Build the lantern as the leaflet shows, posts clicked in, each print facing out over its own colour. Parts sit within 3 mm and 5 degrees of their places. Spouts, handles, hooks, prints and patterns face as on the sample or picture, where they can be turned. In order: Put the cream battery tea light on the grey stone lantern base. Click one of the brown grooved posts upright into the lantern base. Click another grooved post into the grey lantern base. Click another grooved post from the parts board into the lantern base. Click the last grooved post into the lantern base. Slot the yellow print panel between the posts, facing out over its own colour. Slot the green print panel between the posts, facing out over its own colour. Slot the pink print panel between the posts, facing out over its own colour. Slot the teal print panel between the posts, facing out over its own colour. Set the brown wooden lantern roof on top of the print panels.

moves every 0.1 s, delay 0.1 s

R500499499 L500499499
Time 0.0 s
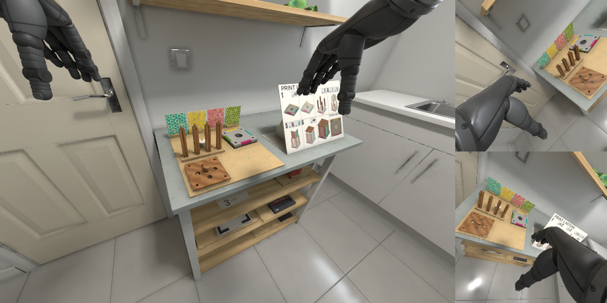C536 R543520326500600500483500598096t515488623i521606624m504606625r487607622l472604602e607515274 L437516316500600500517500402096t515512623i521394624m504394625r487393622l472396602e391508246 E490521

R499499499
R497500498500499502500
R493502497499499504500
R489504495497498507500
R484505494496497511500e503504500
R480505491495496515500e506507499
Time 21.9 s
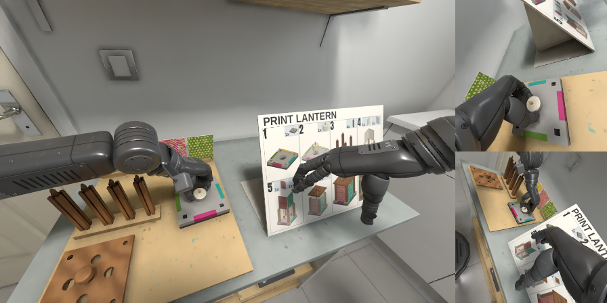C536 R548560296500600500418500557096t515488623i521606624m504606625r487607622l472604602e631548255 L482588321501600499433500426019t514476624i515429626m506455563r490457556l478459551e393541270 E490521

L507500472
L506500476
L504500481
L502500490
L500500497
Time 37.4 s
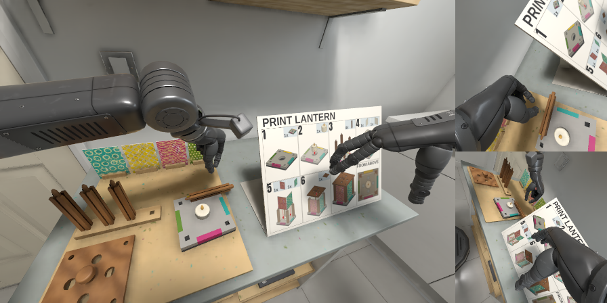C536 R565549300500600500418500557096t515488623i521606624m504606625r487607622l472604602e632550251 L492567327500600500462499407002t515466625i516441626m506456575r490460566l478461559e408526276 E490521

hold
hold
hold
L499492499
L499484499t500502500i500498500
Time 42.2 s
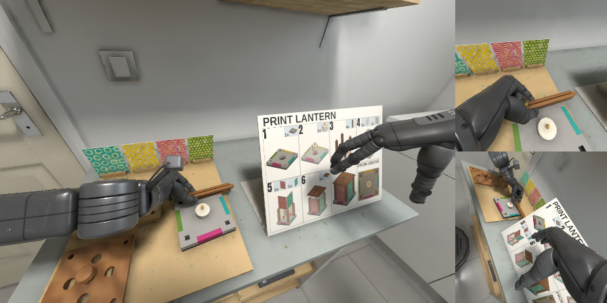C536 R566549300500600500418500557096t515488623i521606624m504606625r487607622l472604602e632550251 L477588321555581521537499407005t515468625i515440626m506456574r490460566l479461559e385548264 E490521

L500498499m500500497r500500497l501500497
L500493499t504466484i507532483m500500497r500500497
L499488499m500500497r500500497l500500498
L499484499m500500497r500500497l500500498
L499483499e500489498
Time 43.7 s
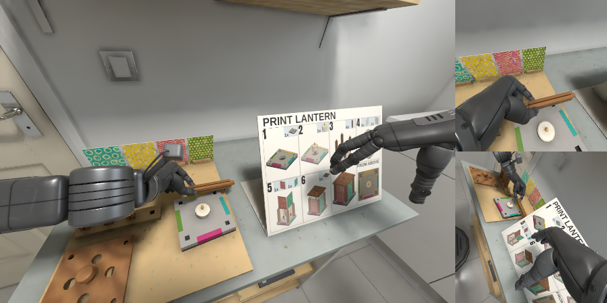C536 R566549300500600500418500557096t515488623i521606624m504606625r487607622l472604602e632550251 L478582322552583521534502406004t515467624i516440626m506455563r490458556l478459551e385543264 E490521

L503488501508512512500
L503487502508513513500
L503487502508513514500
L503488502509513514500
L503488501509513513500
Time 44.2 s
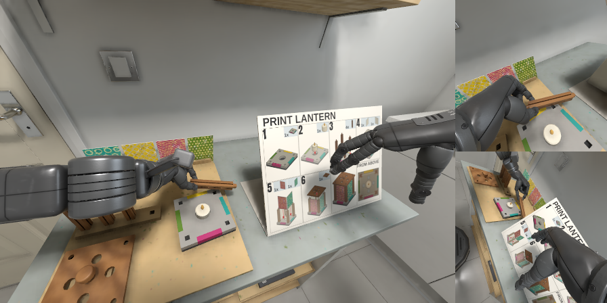C536 R566549300500600500418500557096t515488623i521606624m504606625r487607622l472604602e632550251 L479577323539589523512519403004t515467624i516440626m506455563r490458556l478459551e387538264 E490521

L503488501509513513500e505487499
L503488501508513513500e505484498
L504488501508513513500e506486499
L503488501508513513500
L503487501509513513500
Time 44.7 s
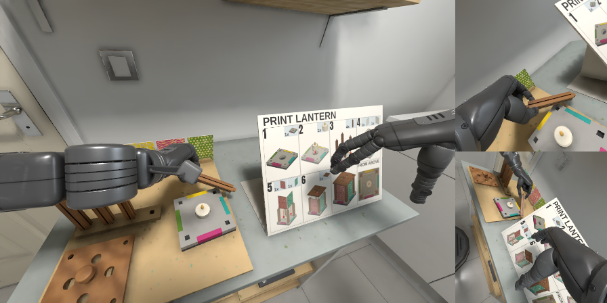C536 R566549300500600500418500557096t515488623i521606624m504606625r487607622l472604602e632550251 L480572324523593529485533407004t515467624i516440625m506455563r490458556l478459551e389531263 E490521

L503488501509513513500
L503488502509513514500
L503489501509513514500
L503489501509513513500
L503489500508513513500
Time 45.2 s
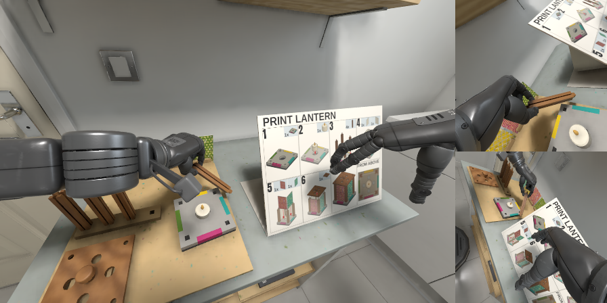C536 R566549300500600500418500557096t515488623i521606624m504606625r487607622l472604602e632550251 L481566326509592539457539419004t515467624i516440625m506455563r490458556l478459551e390527263 E490521

L502489501508513513500
L502489501508512513500
L502489501509513513500e504487495
L503489501509513513500e503487495
L502490501508513513500
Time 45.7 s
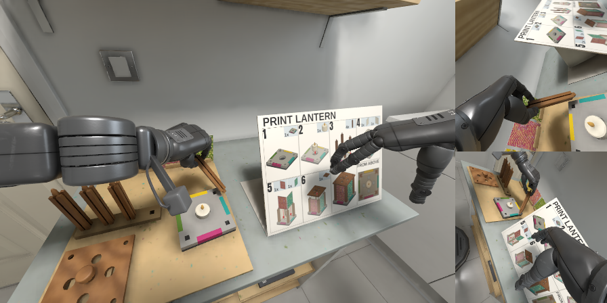C536 R566549300500600500418500557096t515488623i521606624m504606625r487607622l472604602e632550251 L483561327499586551432537436004t515467624i516440625m506455563r490458556l478459551e392522261 E490521

L502491501508512513500
L502494500507511512500
L502498500506510510500
L501504500504507507500
L499511499
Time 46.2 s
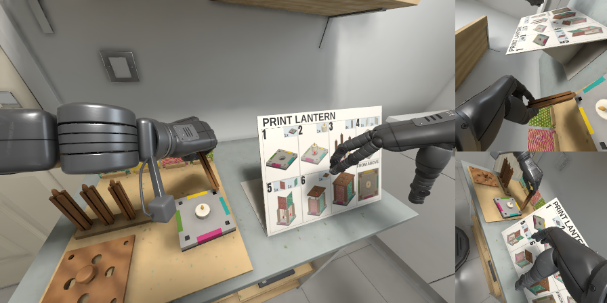C536 R566549300500600500418500557096t515488623i521606624m504606625r487607622l472604602e632550251 L484558329493578562415527456004t515467624i516440625m506455563r490458556l478459551e393518260 E490521

L499512498501501501500
hold
L499501499
hold
hold
hold
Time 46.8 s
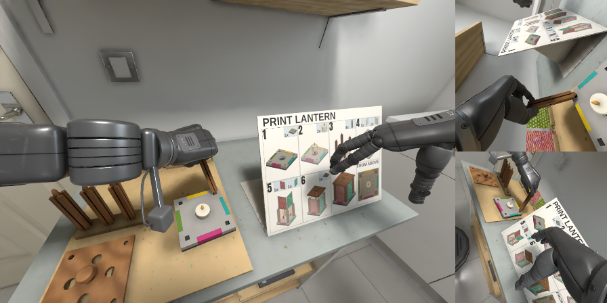C536 R566549300500600500418500557096t515488623i521606624m504606625r487607622l472604602e632550251 L484562329492577564412525459004t515467624i516440625m506455563r490458556l478459551e393520261 E490521

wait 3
L499499499501500500500
L498500499502500500500
hold
L498501499
L497501500
L496501500
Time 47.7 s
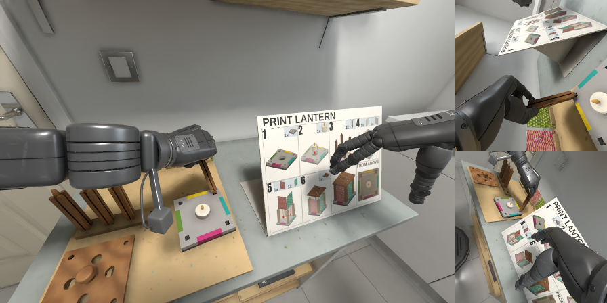C536 R566549300500600500418500557096t515488623i521606624m504606625r487607622l472604602e632550251 L483563329492576565413526459004t515467624i516440625m506455563r490458556l478459551e392521261 E490521

L496500500501500501500
L499500499502500502500
L507501496503500507500
L515501492505500512500
L520501490507500516500e533478512
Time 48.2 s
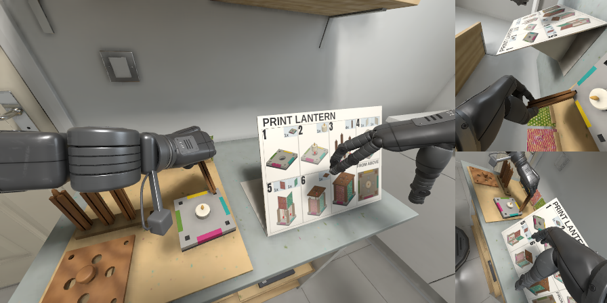C536 R566549300500600500418500557096t515488623i521606624m504606625r487607622l472604602e633550251 L483563329489574566412524460004t515467624i516440626m506455563r490458556l478459551e393521262 E490521

L521501490507500517500e536476511
L518502491506500516500e536478509
L515502492505500513500
L508501495503500508500
hold
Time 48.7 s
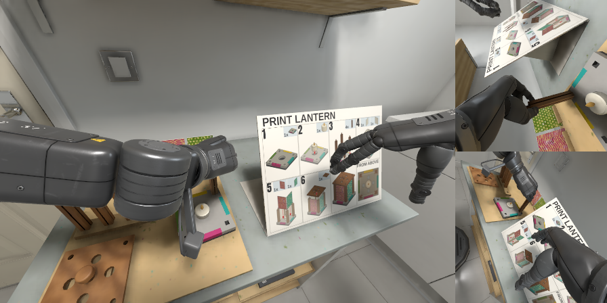C536 R565549300500600500418500558096t515488623i521606624m504606625r487607622l472604602e632550251 L492564325472562573408505461004t515467624i516440625m506455563r490458556l478459551e409511266 E490521

hold
hold
L499503499
L500507499
L500510499
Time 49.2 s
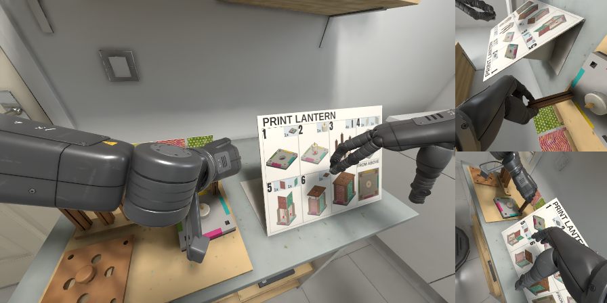C536 R565549300500600500418500557096t515488623i521606624m504606625r487607622l472604602e632550251 L493564325470560574408502461004t515467624i516440626m506455563r490458556l478459551e411510267 E490521

L499512498
L498511499
L498510500499500500500
hold
hold
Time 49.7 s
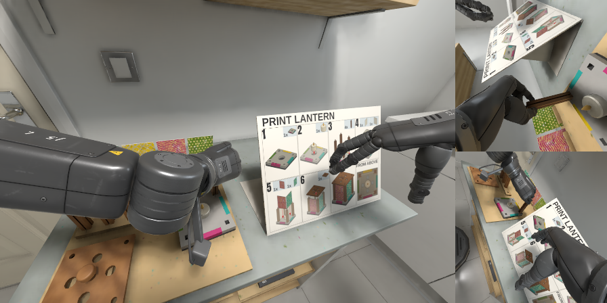C536 R565549300500600500418500557096t515488623i521606624m504606625r487607622l472604602e632550252 L493566325471559575408503461003t512466624i515440626m506455563r490458556l478459551e411512269 E490521

hold
L498503501t504483494i503518493
L498499501t501500500i500501500
L498498501t500501500i500499500
Lt500501500i500499500
Lt500501500i500498500
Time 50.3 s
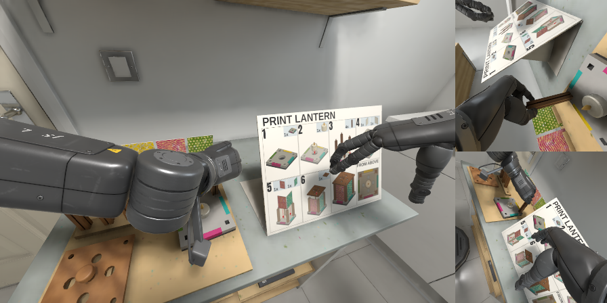C536 R565549300500600500418500558096t515488623i521606624m504606625r487607622l472604602e632550251 L493566325470560574408503461007t512468624i515438626m506455563r490458556l478459551e411511268 E490521

L498497499t500502500i500498500
L499491499t501507500i499494499m500501504r500500503l500500502
L499483499t502506500r500501504l500501503
L499476498t503503500i500497499m500501508r501503504l501502506e500487489
L499473498500499499500m500500505r500501505e500486488
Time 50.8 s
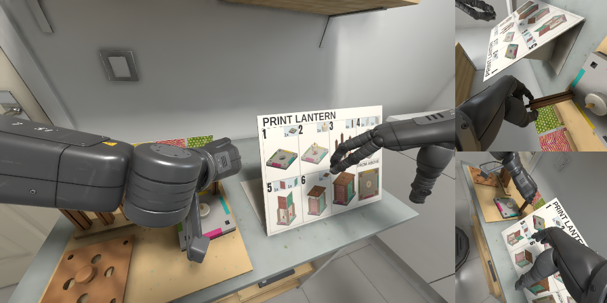C536 R565549300500600500418500557096t515488623i521606624m504606625r487607622l472604602e632550251 L493563325470560574408502461015t513474624i515433625m506456566r490458559l478459553e410510267 E490521

L495476497499497498500m500499504r500500504l500500503e499489489
L491481497498494495500m500500502r500499503l500500502e496493491
L485486496496490493500i500500501m500500502r500500502
L481490494495486491500m500500502r500500502
L479494493495484490500i500501500m500500502l501500501
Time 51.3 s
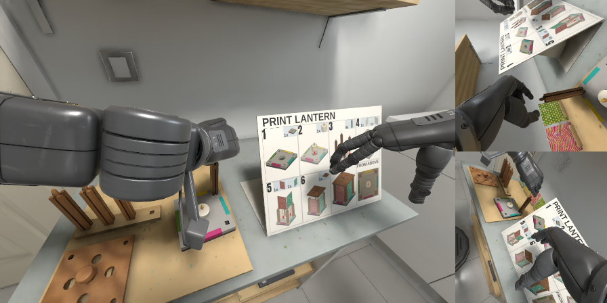C536 R565549300500600500418500557096t515488623i521606624m504606625r487607622l472604602e632550251 L490553324468564570411506454015t515474624i515431625m506456572r490459564l478461558e408506261 E490521

L478496493495483489500r500500501
L477497493495484489500m500500501
L476497492495483489500
L476498492495483489500e490499490
L476499493494483489500e490499490
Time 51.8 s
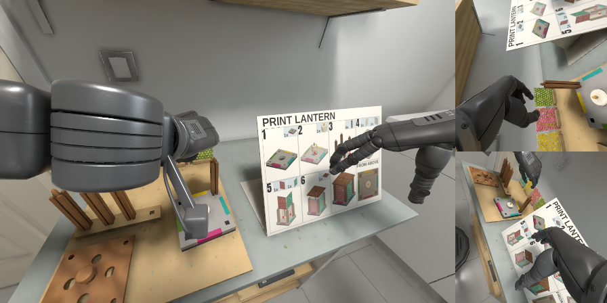C536 R565549300500600500418500557096t515488623i521606624m504606625r487607622l472604602e632550251 L479552321464575555429516432015t515474624i515432625m507456574r490460566l479461559e403506258 E490521

L476499493494484489500
L475498493494484489500
L476499492495483489500
L476500493495483489500
L476500493495484489500
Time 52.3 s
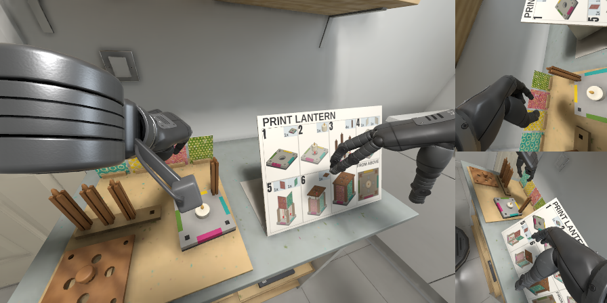C536 R565549300500600500418500557096t515488623i521606624m504606625r487607622l472604602e632550251 L468552317467587537454520413015t515474624i515432625m507456574r490460566l479461559e397507253 E490521

L475500493494484489500e488503489
L475500492494483489500
L475500492494483490500
L475500492494483490500
L475500493495484489500
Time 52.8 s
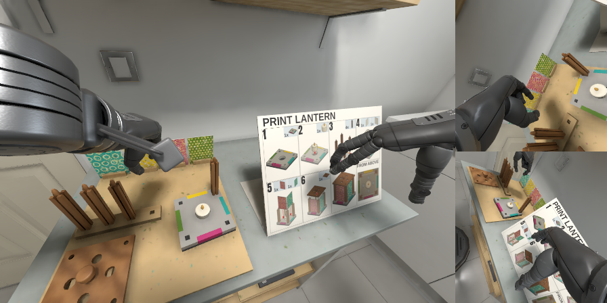C536 R566549300500600500418500557096t515488623i521606624m504606625r487607622l472604602e632550251 L456553313475595520484517403015t515474624i515432625m507456574r490460566l479461559e391509248 E490521

L475500493495484489500
L474500492495484489500
L475501492494484489500
L476502493495484490500e489506487
L479505494495486491500
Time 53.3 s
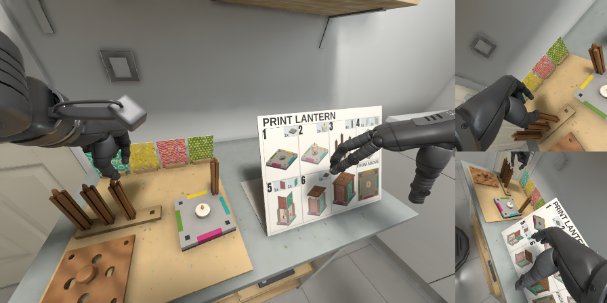C536 R566549300500600500418500557096t515488623i521606624m504606625r487607622l472604602e632550251 L445554309490599507513508401015t515474624i515432625m507456574r490460566l479461559e384513243 E490521

L483508494496489493500
L489513496498493496500
L495515498499497498500
L498510499
hold
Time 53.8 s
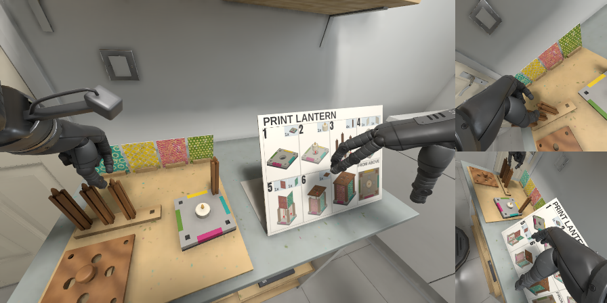C536 R566548300500600500418500558096t515488623i521606624m504606625r487607622l472604602e633550251 L439559307500600500529500404015t515474624i515432625m507456574r490460566l479461559e380517239 E490521

hold
hold
L500506498
L501513498500500501500t501498500i500502500
L500517498t501496500i500504500
L500515499
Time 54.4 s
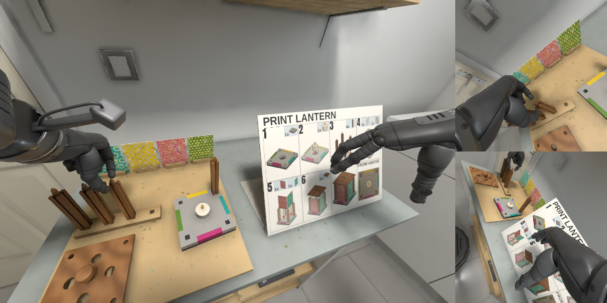C536 R566548300500600500418500557096t515488623i521606624m504606625r487607622l472604602e632550251 L439561307500600500529500404015t515474624i515432625m507456574r490460566l479461559e379518240 E490521

Lt500497500i500504500
L500503499t500497500i500504500
Li500504500
Lt499497500i500505500
Lt500495499i501506498
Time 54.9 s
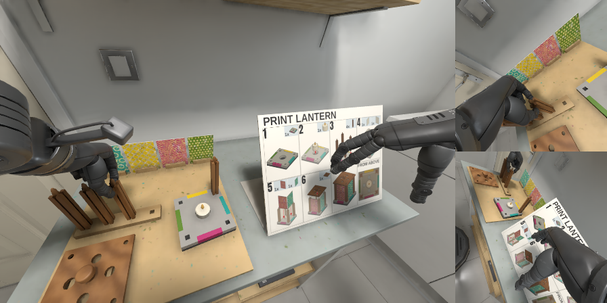C536 R566548300500600500418500557096t515488623i521606624m504606625r487607622l472604602e632550251 L439566307499600500529500404007t515469624i515438626m507456574r490460566l479461559e379519241 E490521

Lt502482494i503518493m500500498r500500498l500500498
Lt504470487i506528486m500500497r500500497
Lt504467485i506530485m500500497r500500497l501500497
L499494499t504467485i506531484m500500497r500500497
L499489498t504468485m500500497r500500497l501500498
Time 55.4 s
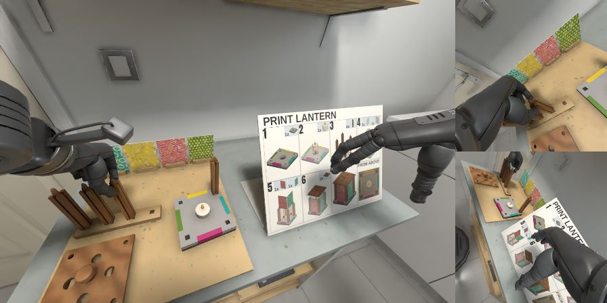C536 R566548300500600500418500557096t515488623i521606624m504606625r487607622l472604602e632550251 L439566307499600500529500404004t515467624i516441625m507456571r490460563l479461557e379519241 E490521

L499484499m500500497r500500497l500500498
L500483499m500500497r500500497l500500498e503492497
L500488499
Lm500500497r500499497l500499498
L499499499
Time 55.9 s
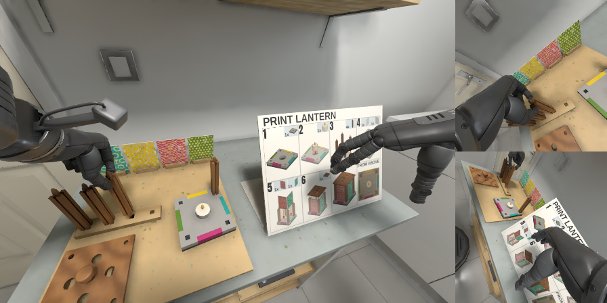C536 R566549300500600500418500557096t515488623i521606624m504606625r487607622l472604602e632550251 L439561307499600500529500404004t515467624i516440625m507456567r490460559l479460554e380517240 E490521

Lm500500497l500499498
hold
L503498501500499498500m500499498r499499499l500499499
L508497505499498496500
L516495512497497492500
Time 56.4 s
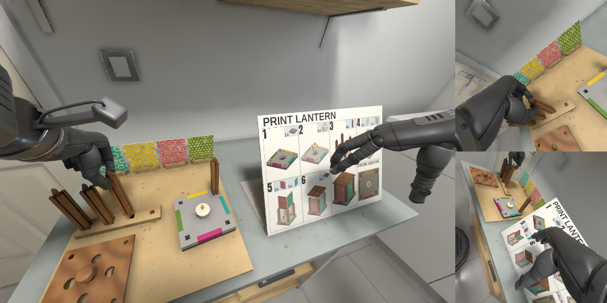C536 R566549300500600500418500557096t515488623i521606624m504606625r487607622l472604602e633550251 L439561307500600500530500404004t515467624i516440625m507455563r490459557l478459551e380517240 E490521

L525494519494495488500
L531493523493494485500
L533493524493493484500e520496526
L528496520495494486500e517498521
L520499515497496489500e512500515
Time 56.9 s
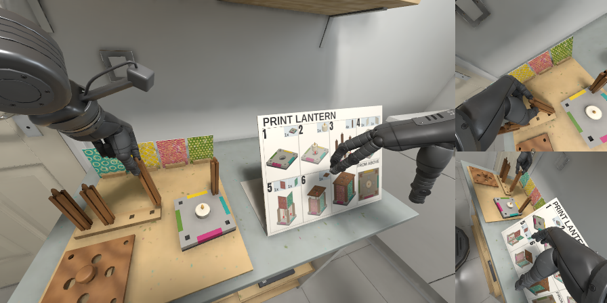C536 R566549300500600500418500557096t515488623i521606624m504606625r487607622l472604602e632550251 L450558315517598492535487407004t515467624i516440625m507455562r490458556l478458551e387515250 E490521

L512506508498498493500
L505512504
L501513500
L499508499t506468485r500499499
hold
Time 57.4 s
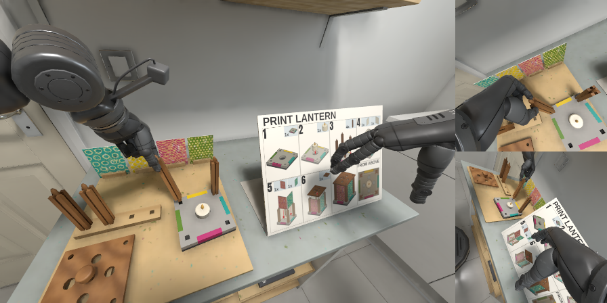C536 R566548300500600500418500557096t515488623i521606624m504606625r487607622l472604602e632550251 L459562321530595488537477410004t515467624i516440625m507455562r490458556l478458551e390517255 E490521

hold
hold
L499500499500500499500
hold
L498501499499500499500
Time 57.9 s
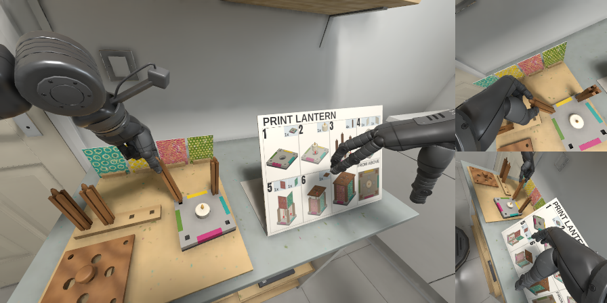C536 R566549300500600500418500557096t515488623i521606624m504606625r487607622l472604602e632550251 L459562321530595489537477410004t516467624i516440625m507455562r490457556l478458551e390517255 E490521

L498501499
L497502499
L496501500
L496501500501500500500
L499500499502500502500
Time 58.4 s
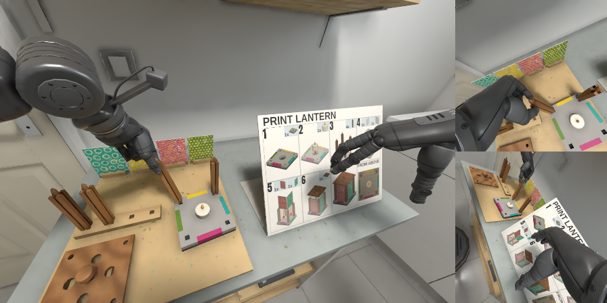C536 R566549300500600500418500557096t515488623i521606624m504606625r487607622l472604602e632550251 L458563321531594488537476410004t516467624i516440625m507455562r490457556l478458551e389518255 E490521

L507499495503500507500
L515497493505500513500
L521498491506500516500
L522498490507500517500
L519499490507501515500
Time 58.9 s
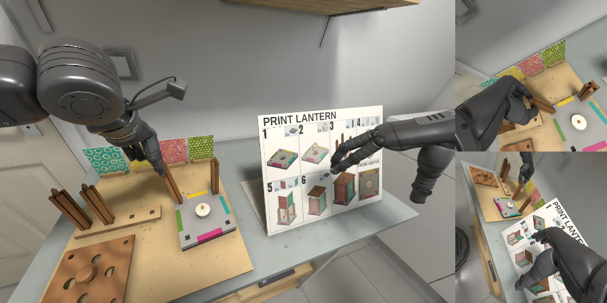C536 R566549300500600500418500557096t515488623i521606624m504606625r487607622l472604602e632550251 L462563319518598493540487409004t517467624i516440625m507455562r490457556l478458551e395513257 E490521

L515500492506501513500e528482506
L508500495503500508500e518488503
hold
hold
L499499499
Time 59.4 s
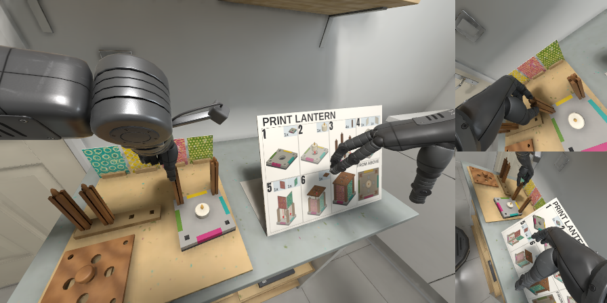C536 R565549300500600500418500557096t515488623i521606624m504606625r487607622l472604602e632550251 L467564317500600501540501409004t517467624i516440625m507455562r490457556l478458551e406506260 E490521

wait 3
L500499498
hold
hold
L500499499
hold
hold
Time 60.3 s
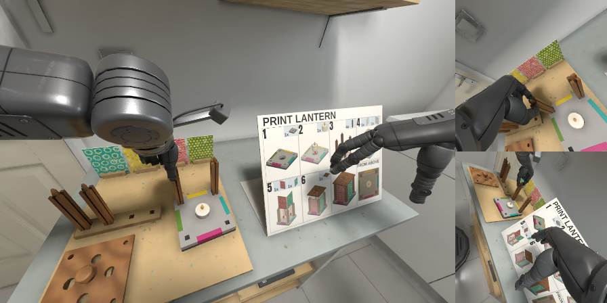C536 R566549300500600500418500557096t515488623i521606624m504606625r487607622l472604602e632550251 L468564317500600501540501409004t517467624i516440625m507455562r490457556l478458551e406506260 E490521

L499503499
L499507499t503468485
L499510499
L499512498
hold
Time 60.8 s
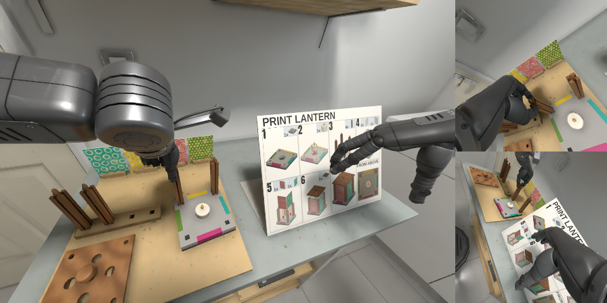C536 R565549300500600500418500557096t515488623i521606624m504606625r487607622l472604602e632550252 L468565317500600502541501409004t516466623i516440625m507455562r490457556l478458551e406506261 E490521

L499511499
hold
hold
hold
L499504499t502483494i503517493
L499500499t500501500i500501500
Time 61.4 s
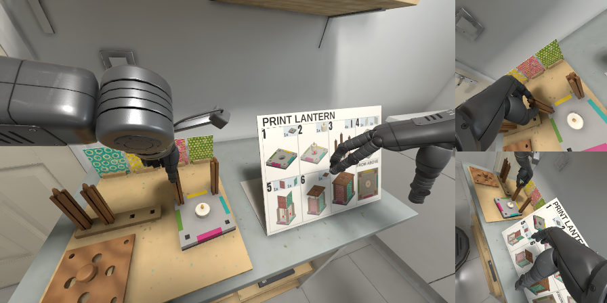C536 R565549300500600500418500557096t515488623i521606624m504606625r487607622l472604602e632550252 L468566317500600502541502409004t515466623i516440625m507455562r490457556l478458551e406507261 E490521

L499499499i500499500
Lt500501500i499499500
Lt500501500i500498500
L499498498t500502500i500498500
L499491499t500505500i500494500m500501504r500500503l501502502
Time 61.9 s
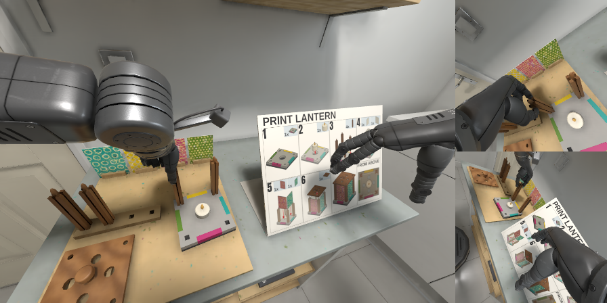C536 R565548300500600500418500557096t515488623i521606624m504606625r487607622l472604602e632550251 L468565317500600501540501409009t515470624i516437625m507455562r490457556l478458551e406507261 E490521

L499483499i499495500m500501506r500501503l501503503
L499475499i499497500m500500506r500502507l500501504e502491492
L498473498m499500506r500501504l500501504e501490491
L492477496500501500500m499501505e495493489
L483483494t500500501m500501504r500500502
